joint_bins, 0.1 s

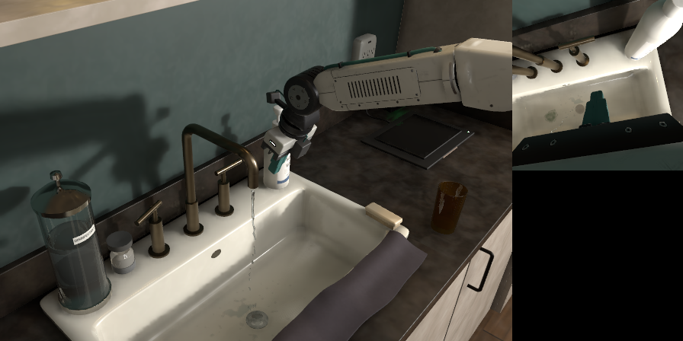R joints -46 28 85 -1 46 2, 741 498 1050, 26 26 -93, 70 -71 0, 0. Camera -176 582 1634, 84 -4 -54, -4 -100 1

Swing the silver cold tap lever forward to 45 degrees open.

129 140 109 128 136 127 1
